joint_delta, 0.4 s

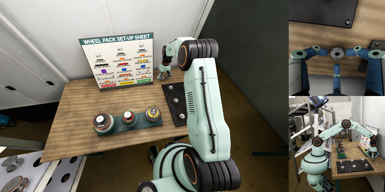R joints 6 49 71 1 53 -74, 604 -65 876, 0 1 -100, 40 92 1, 47, tips 0 -32 133, 27 16 133, -27 16 132. Torso joints 281. Base. Head -10 58. Camera 40 198 1517, 52 -9 -85, -17 -98 0

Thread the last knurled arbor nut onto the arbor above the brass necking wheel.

R497516506500473508490t500504500i496497500m504498500 B500500500 E499500
